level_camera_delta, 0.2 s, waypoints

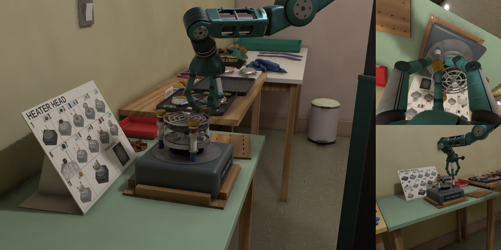R 55 313 1167, 0 100 0, -40 0 -92, 32, tips 0 -24 153, 21 12 152, -21 12 152. Base. Camera 517, 0 30 95, 100 -1 0

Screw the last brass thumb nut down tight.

R502500500500445500501t500500500i500500500m500500500 B500500500
